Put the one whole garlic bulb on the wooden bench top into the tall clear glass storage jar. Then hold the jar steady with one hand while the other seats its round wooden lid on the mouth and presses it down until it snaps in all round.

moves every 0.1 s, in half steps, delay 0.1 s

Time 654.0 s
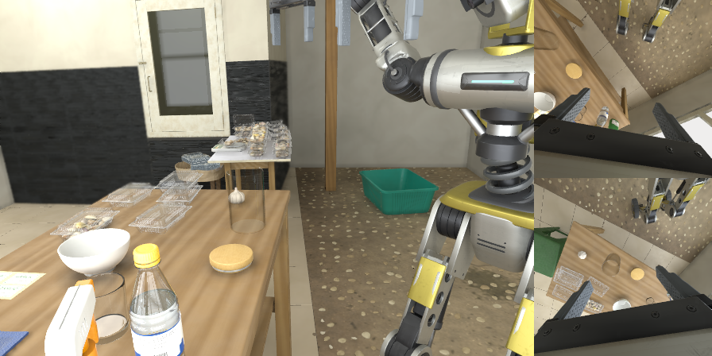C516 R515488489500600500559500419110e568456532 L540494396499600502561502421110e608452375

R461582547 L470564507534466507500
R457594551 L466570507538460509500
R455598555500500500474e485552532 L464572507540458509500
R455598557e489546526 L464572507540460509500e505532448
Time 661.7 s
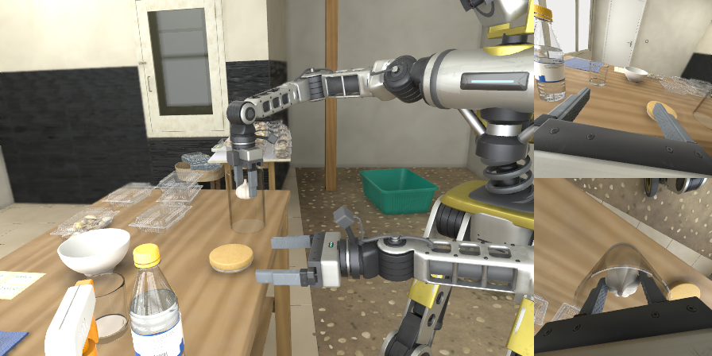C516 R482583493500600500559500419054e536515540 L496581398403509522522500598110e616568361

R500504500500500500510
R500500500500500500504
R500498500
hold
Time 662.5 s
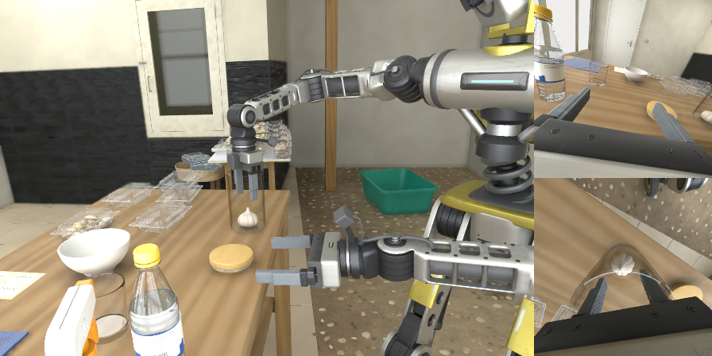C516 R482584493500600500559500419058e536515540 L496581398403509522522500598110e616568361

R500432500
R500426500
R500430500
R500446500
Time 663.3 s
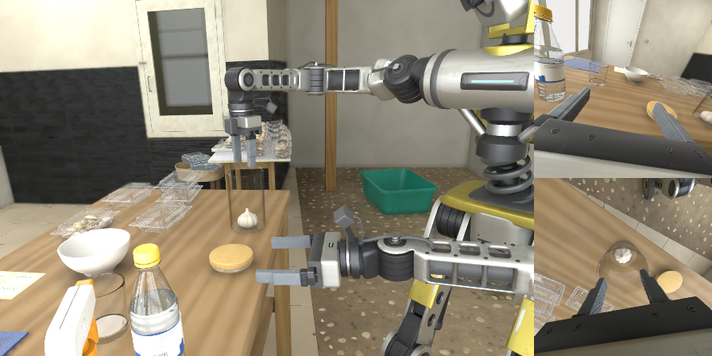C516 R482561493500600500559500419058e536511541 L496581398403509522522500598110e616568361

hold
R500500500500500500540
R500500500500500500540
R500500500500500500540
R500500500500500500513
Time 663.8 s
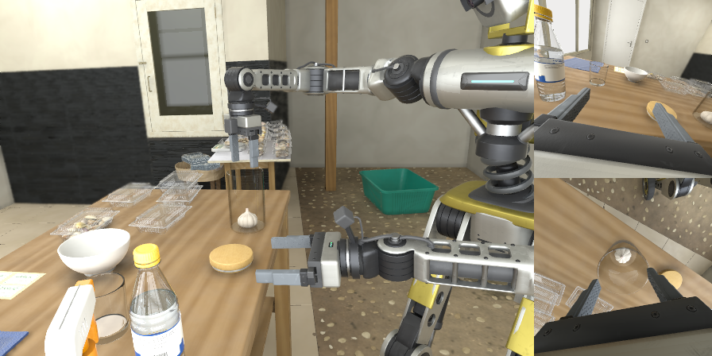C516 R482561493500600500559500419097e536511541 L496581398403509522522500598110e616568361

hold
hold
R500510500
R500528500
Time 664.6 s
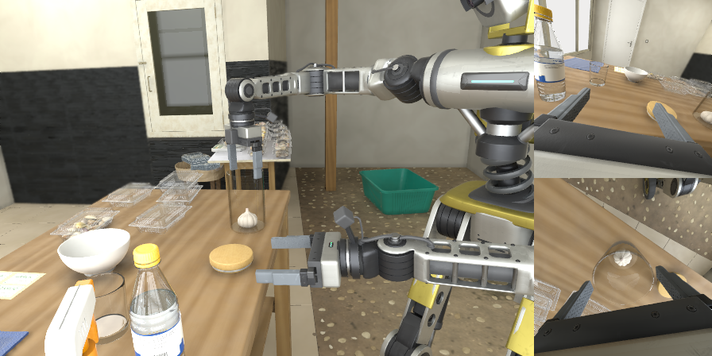C516 R482570493500600500559500419110e536512541 L496581398403509522522500598110e616568361

R500524500
R500510500
hold
hold
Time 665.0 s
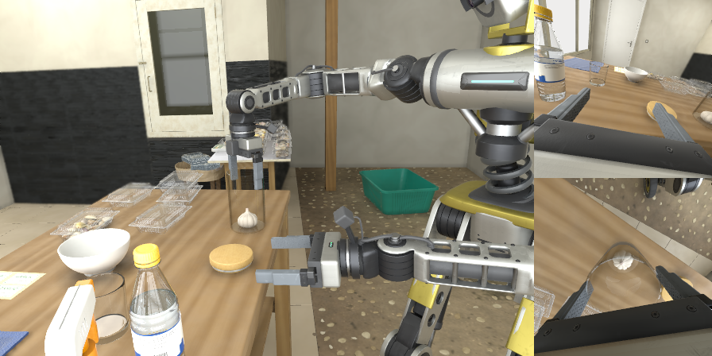C516 R482576493500600500559500419110e536512540 L496581398403509522522500598110e616568361

R500498500500500500460
R500500500500500500460
R500500500500500500460
R500500500500500500490
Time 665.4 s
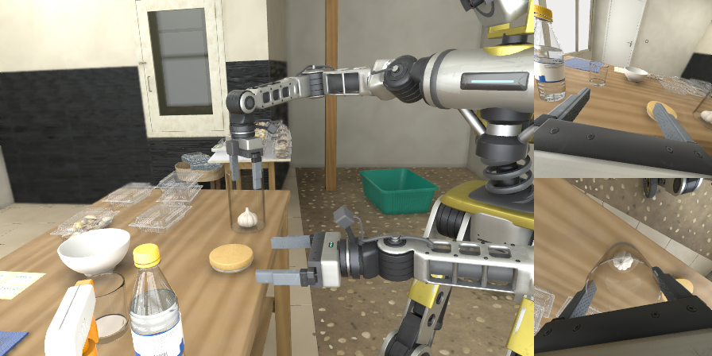C516 R483576493500600500559500419098e536512540 L496581398403509522522500598110e616568361

R500496500500500500490
R500482498500500500490
R498462494
R498440482
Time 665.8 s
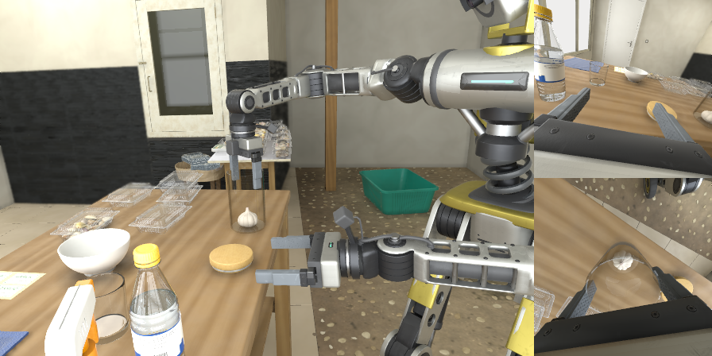C516 R483575493500600500559500419098e536512540 L496581398403509522522500598110e616568361

R497430468
R497438446
R494456426
R492478408e450554429
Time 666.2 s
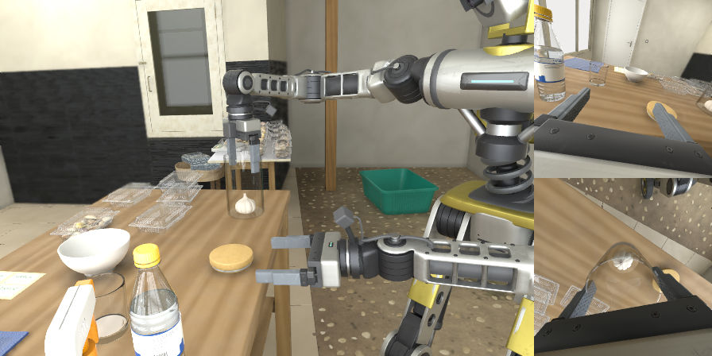C516 R482562486500600500559500419098e532518536 L496581398403509522522500598110e616568361

R492494400e452534425
R493502398e456512427
R493504398e460498429
R493504398e464500425
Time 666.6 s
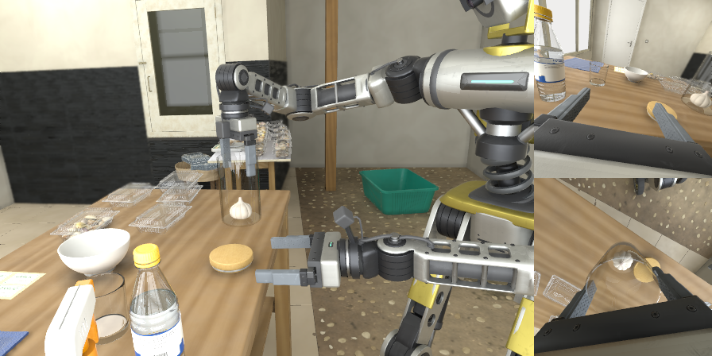C516 R480560466500600501559500419098e522526520 L496581398403509522522500598110e616568361

R493504398e468500421
R494504400e472498417
R492504400e478500413
R491504398e484502406
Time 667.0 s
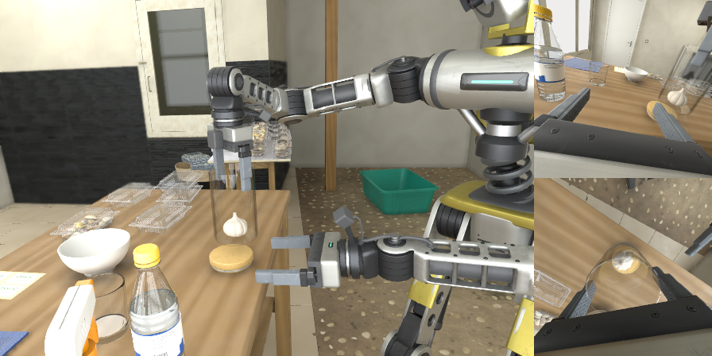C516 R478561444500600500559500419098e514526503 L496581398403509522522500598110e616568361

R493504398e490498404
R493504398e498496404
R494506400e502490402
R494510406
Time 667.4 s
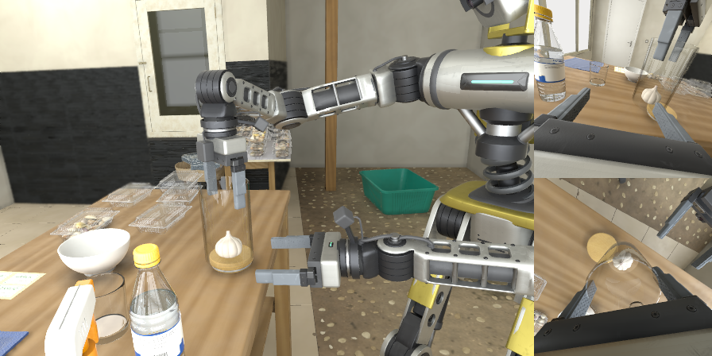C516 R476563422500600500559500419098e512526482 L496581398403509522522500598110e616568361

R494514416
R497522442
R497532468
R498536490
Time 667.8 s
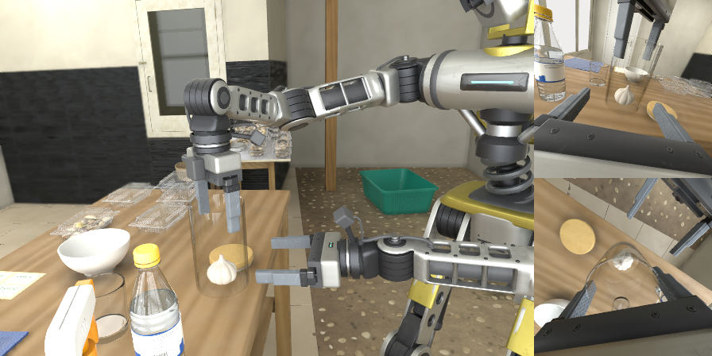C516 R475567405500600500559500419098e514524464 L496581398403509522522500598110e616568361

R500532496
R500524498
R502520498
R500512500
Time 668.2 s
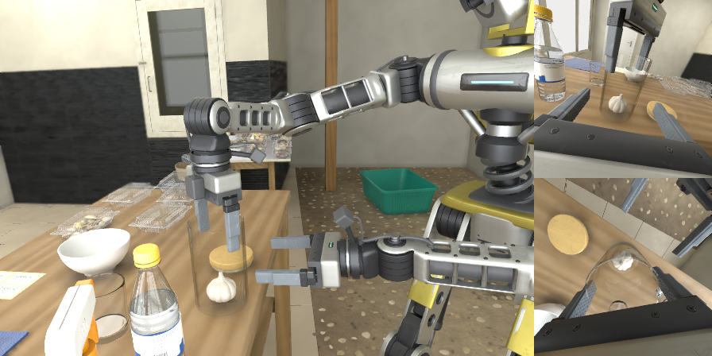C516 R475574403500600500559500419098e515527462 L496581398403509522522500598110e616568361

hold
hold
hold
R500502500500500500512
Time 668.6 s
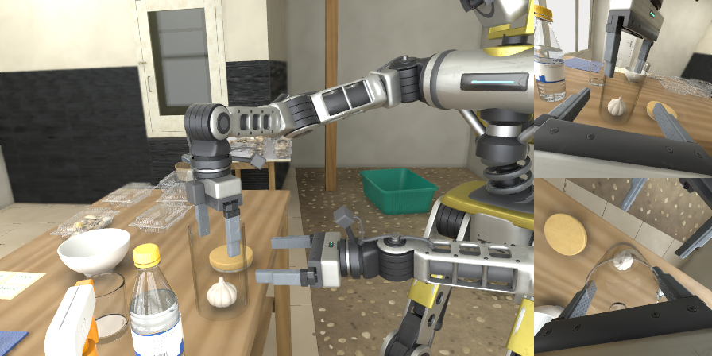C516 R475576403500600500559500419098e515527462 L496581398403509522522500598110e616568361

hold
hold
hold
R500488500
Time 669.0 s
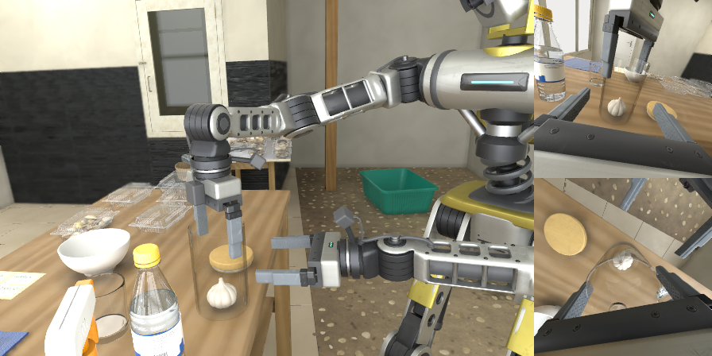C516 R475576403500600500559500419110e515527462 L496581398403509522522500598110e616568361

R500468500
R500464500
Le496492492
Le492482484
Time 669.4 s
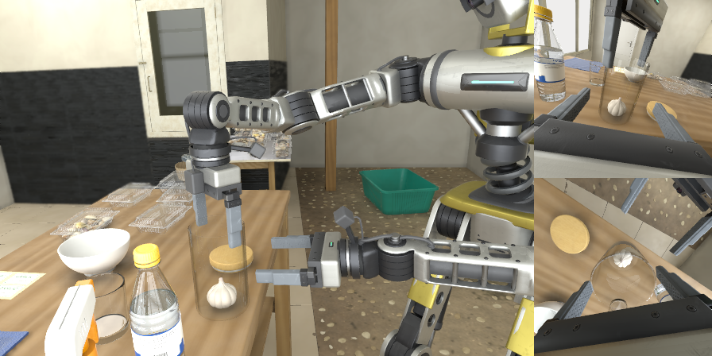C516 R475570403500600500559500419110e515525462 L496581398403509522522500598110e616568361

R500500500 Le487476478
L500500500e485474476
Le481470472
R500492500 L496500500e477466477
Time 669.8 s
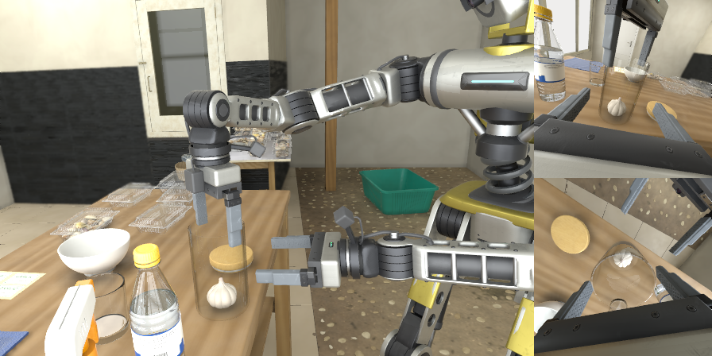C516 R475570403500600500559500419110e515525462 L496581398403509522522500598110e614564357

R500464504 L482496504
R500440516 L464492507
R499450544 L450494511
R498474574 L440496513e453492547
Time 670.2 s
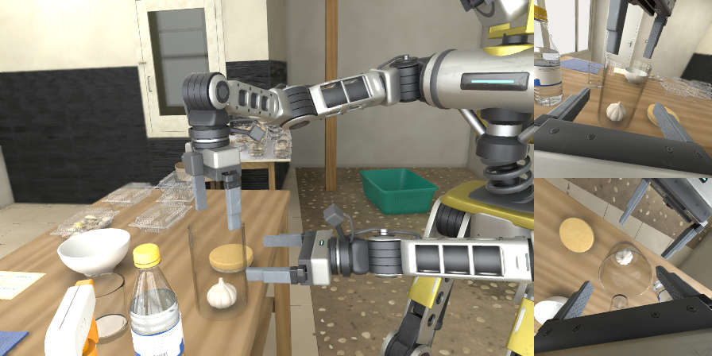C516 R475562405500600500559500419110e514522463 L490580399403508522522500598110e608559356

R498490594 L436498516e451492557
R499500602 L436498514e449484559
R498516600e501512602 L444504511
R498536592 L452504509
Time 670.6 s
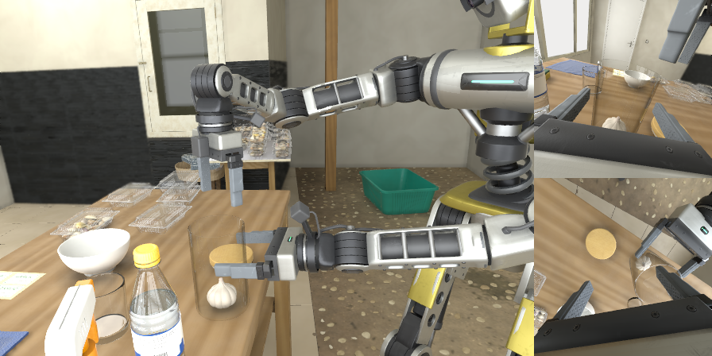C516 R475560425500600500559500419110e512525482 L477579402403508522522500598110e598557368

R500560574 L464502507
R501580556 L474498505
R501592534 L486498502
R498590520 L494500500500500500460
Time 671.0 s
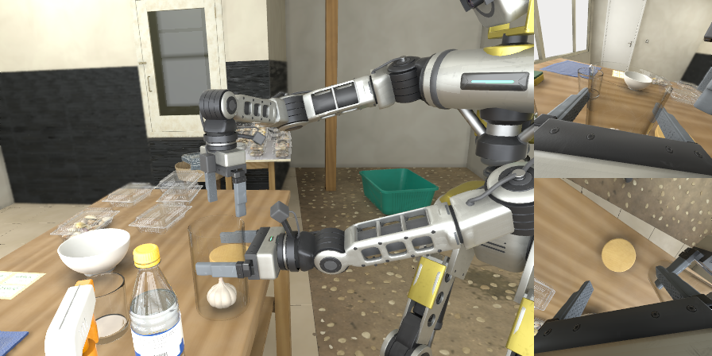C516 R475574440500600500559500419110e514529498 L470579404403508522522500597110e589549376

R498568510 L500502498500500500460
R500544506 L500500500500500500460
R500520502 L500500500500500500490
L500500502500500500490
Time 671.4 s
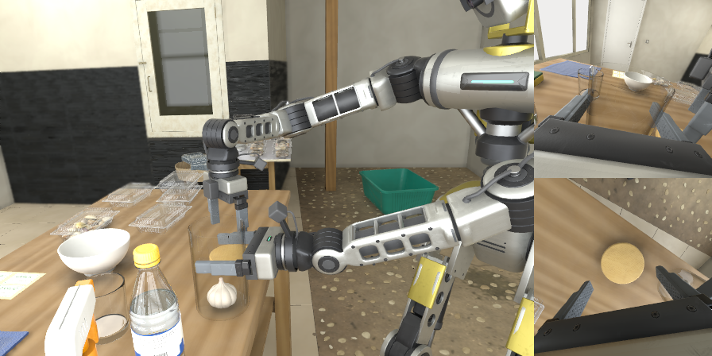C516 R475588442500600500559500419110e516535501 L470580404403508522522500597098e588548377

R500500500 L500500502500500500490
hold
hold
hold
R502522502
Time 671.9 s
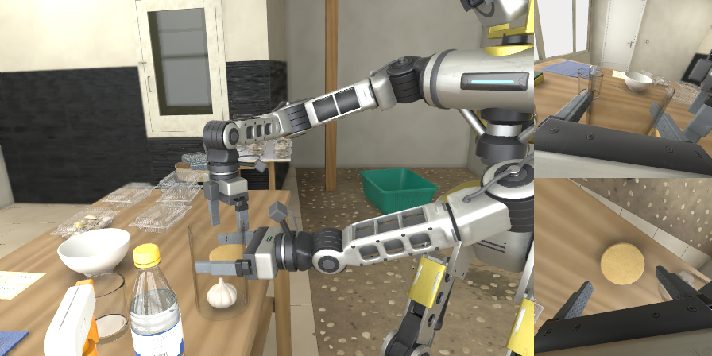C516 R475588442500600500559500419110e516535501 L470580404403508522522500598098e588548377

R504544504
R504558502 L500500500
R502558500
R500548500
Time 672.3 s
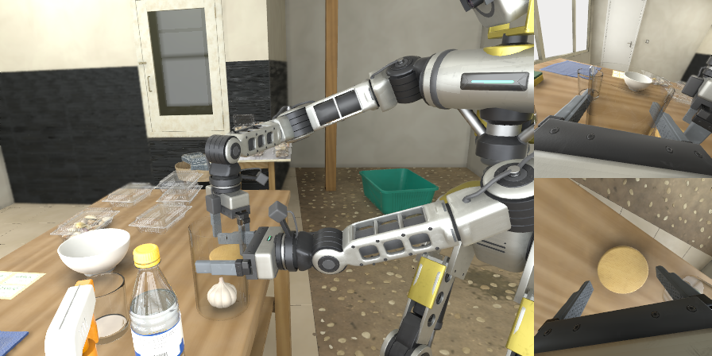C516 R475597442500600500559500419110e517538501 L470580404403508522522500597098e588548377

R500532500
R500516500
hold
R500500500
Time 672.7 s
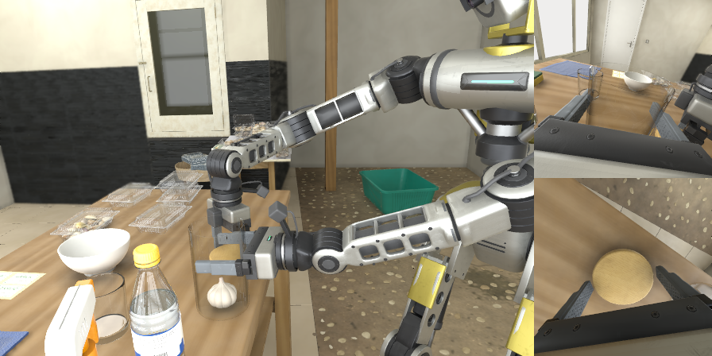C516 R475603443500600500559500419110e518541500 L470580404403508522522500597098e588548377

R500500500500500500460
R500500500500500500460
R500500500500500500460
R500500500500500500490
R500496500500500500490
R500478496500500500490
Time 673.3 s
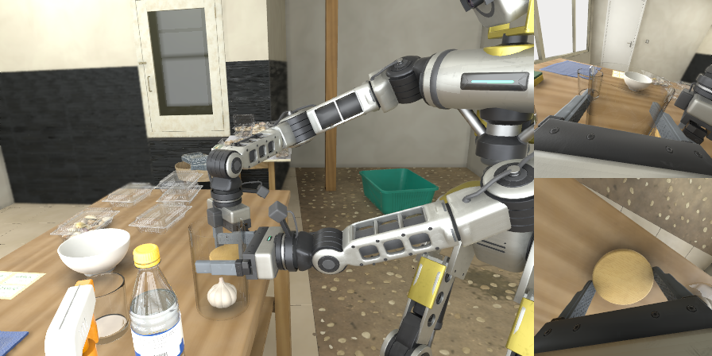C516 R475603443500600500559500419098e518541500 L470580404403508522522500597098e588548377

R500456492
R500428488e488470500
R500410486
R500398482
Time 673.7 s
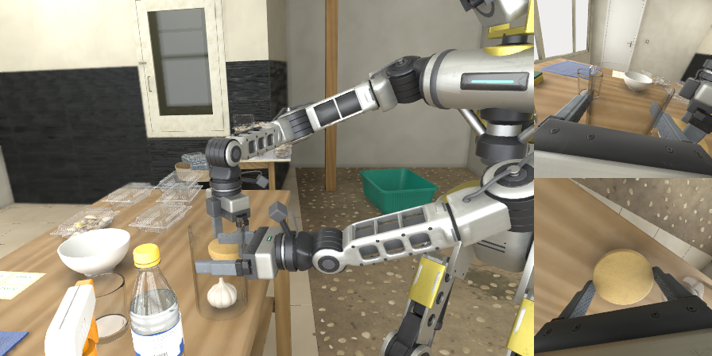C516 R475594441500600500559500419098e517537500 L470580404403508522522500597098e588548377

R500396480
R499398478
R501402472
R501412454e485462450
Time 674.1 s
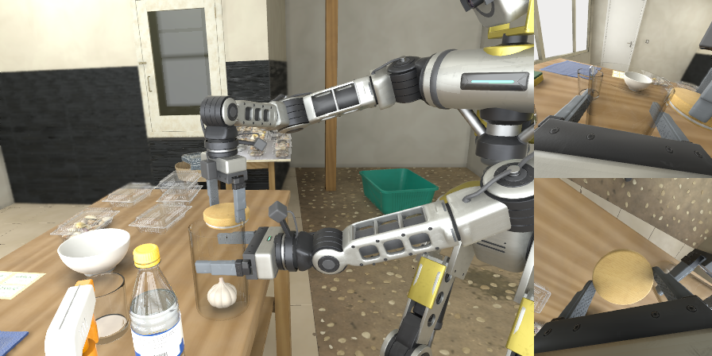C516 R475572437500600500559500419098e514530497 L470580404403508522522500597098e588548377

R500428432e484450434
R500454412e490456416
R500478402
R500496400
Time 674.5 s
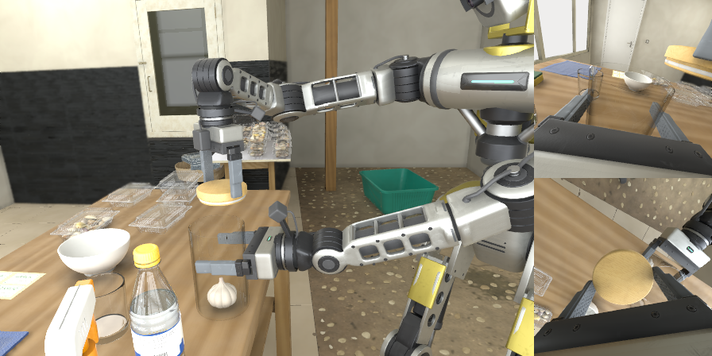C516 R475557423500600500559500419098e511521483 L470580404403508522522500597098e588548377

R500504408
R500516432
R499524462
R498518486
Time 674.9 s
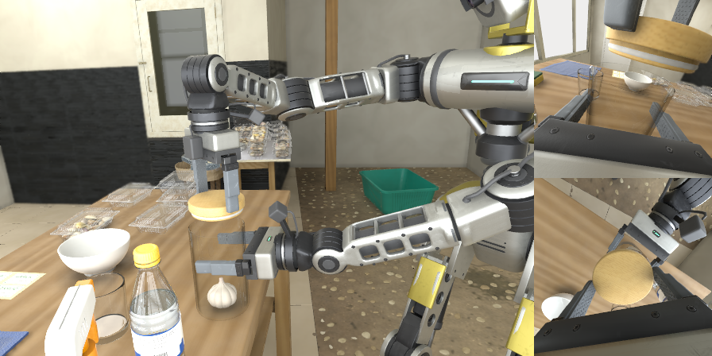C516 R475558405500600500559500419098e513518464 L470580404403508522522500597098e588548377

hold
hold
R500500500
hold
R500508500
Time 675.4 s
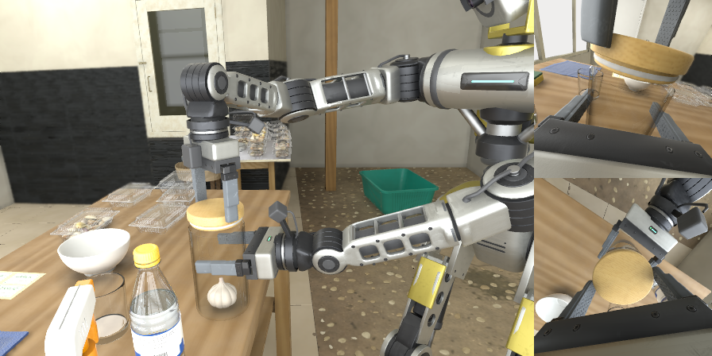C516 R475560403500600500559500419098e514518462 L470580404403508522522500597098e588548377

R500516500
R500522500
R500520500
R500516500
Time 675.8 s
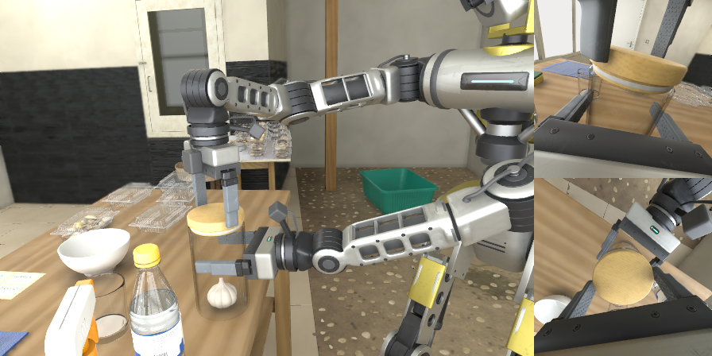C516 R475563403500600500559500419098e514520462 L470580404403508522522500597098e588548377

R500514500
R500516500
R500520500
R500524500
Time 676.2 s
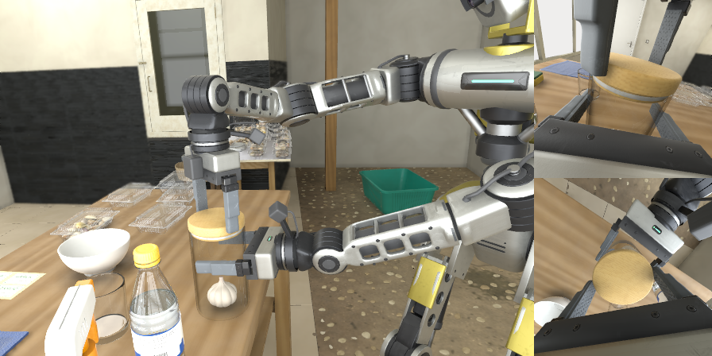C516 R475565403500600500559500419098e514521462 L470580404403508522522500597098e588548377

R500526500
R500528500
hold
hold
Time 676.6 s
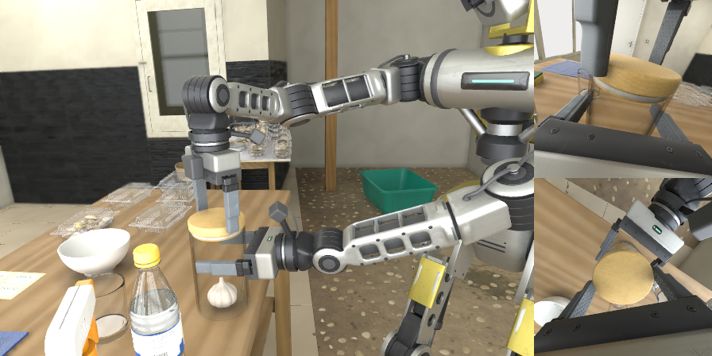C516 R475565403500600500559500419098e514521462 L470580404403508522522500597098e588547377

R500512500502500498511
R500500500 L498500500500500500511
R498494500500500500500
R500490500
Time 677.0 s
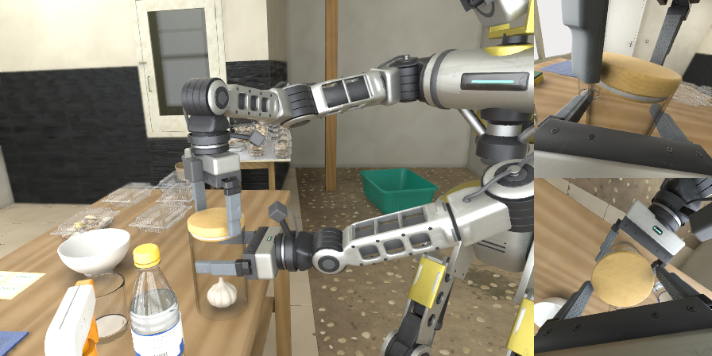C516 R475565403501600501559500419109e514521462 L470580404403509522522500597100e588548377

R500496500
L504502500
L520502498
R500500500 L538502493
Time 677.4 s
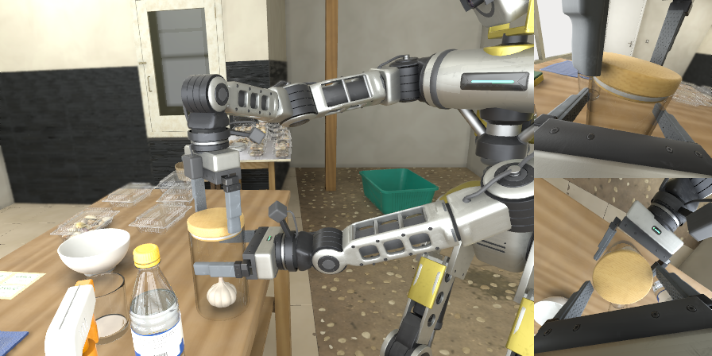C516 R475564403500600500559500419109e514521462 L470580404403508522522500597109e589548376

R500508498 L552498487e561558456
R500518500 L558496487e561544450
R500524500 L564496486e554522439
R500532500 L574498484e554508431
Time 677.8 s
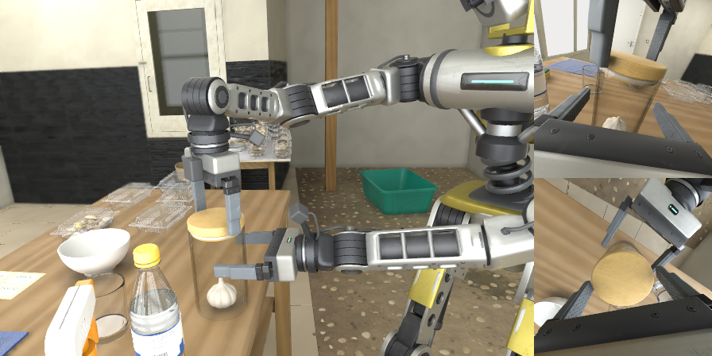C516 R475566403500600500559500419109e514522462 L480580402403509522522499598109e600558367

R500536500 L576502484e554504437
R500532500 L560502489e543500455
R500522500 L538502495e527500473
R500510500 L516500498e514502490
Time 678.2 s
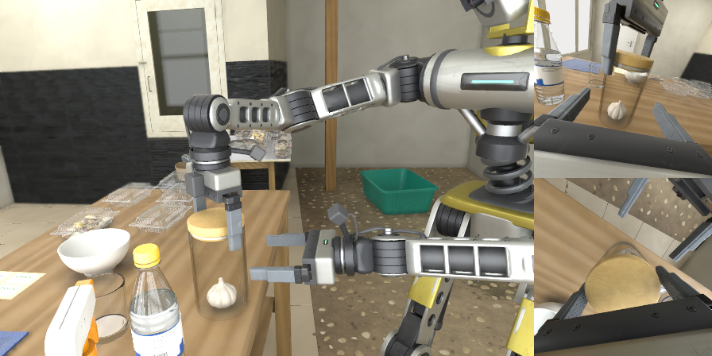C516 R475573403500600501559500419109e515525462 L495580398403509522522500598109e610559354

hold
R500500500
L500500500
hold
R500500500500500500460
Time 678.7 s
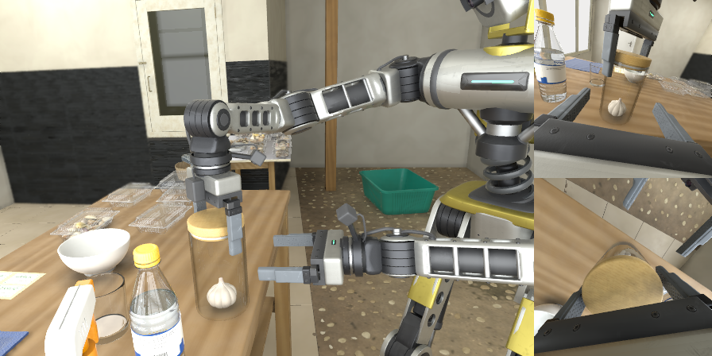C516 R475574403500600500559500419109e515525462 L497580398403508522522500597109e612559352

R500500500500500500460
R500500500500500500460
R502500500500500500490
R502496502500500500490
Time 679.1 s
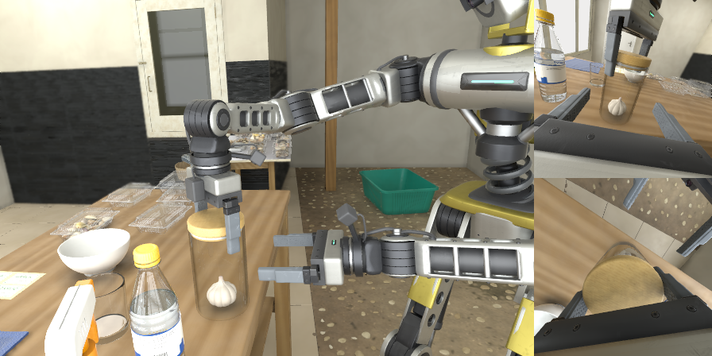C516 R475574403500600500559500419098e515525462 L497580398403509522522500597109e612559352

R502480510500500500490
R501468528
R503468558
R506478586e482500594
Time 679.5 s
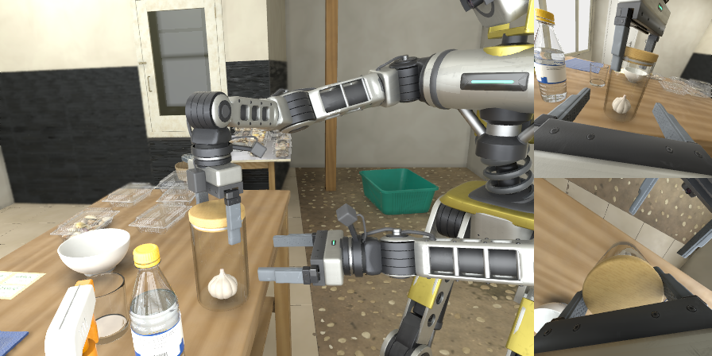C516 R475570407500600500559500419098e514525466 L497580398403508522522500597109e612559352

R506488600
R509494604
R509498606
R507498606
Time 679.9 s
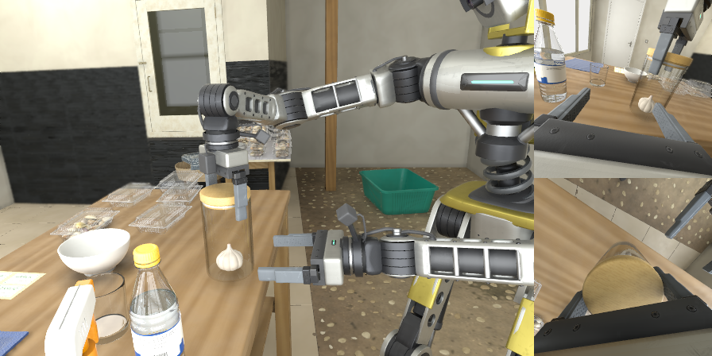C516 R477569428500600500559500419098e512526487 L497580398403508522522500597109e612559352

R507496606
R509496606
R509498606
R509498606
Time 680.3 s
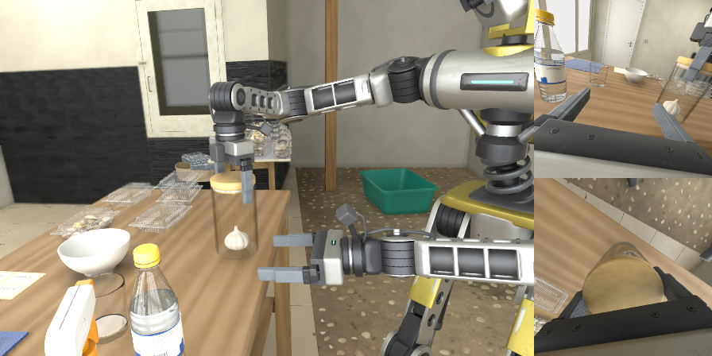C516 R479569451500600500559500419098e516526509 L497580398403508522522500597109e612559352

R509498606
R509496606
R507496606
R507500602
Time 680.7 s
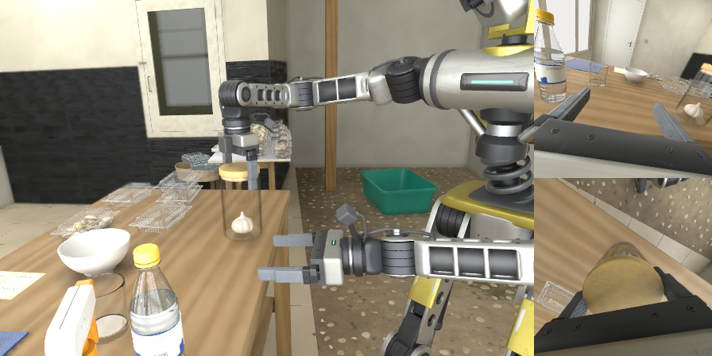C516 R481569474500600500559500419098e525521528 L497580398403508522522500597109e612559352

R506508590
R506516572
R503522544
R502522520
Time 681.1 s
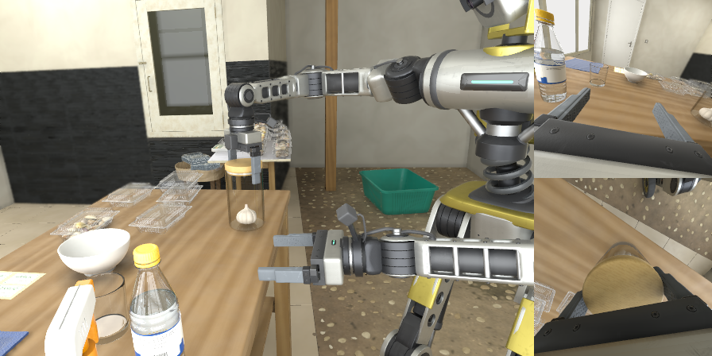C516 R482572492500600500559500419098e535513539 L497580398403509522522500597109e612559352

R502512506
hold
hold
hold
